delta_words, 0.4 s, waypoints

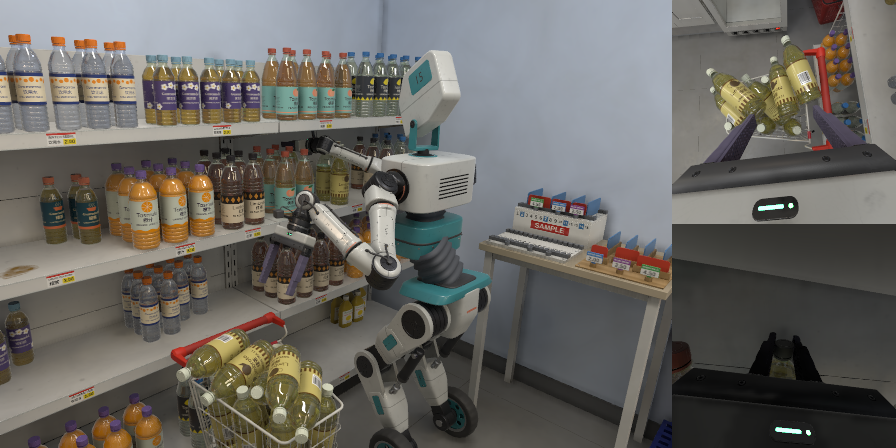R -216 274 2222, -68 8 73, 73 0 68, 30. L -158 567 1295, -32 89 -32, -75 -3 66, 106. Base. Camera 1423, 1 28 96, 100 -3 0

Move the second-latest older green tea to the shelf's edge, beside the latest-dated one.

R right 88 up 9 near 111 ccw 9 close 30 L near 1 tipaway 0 B500500500
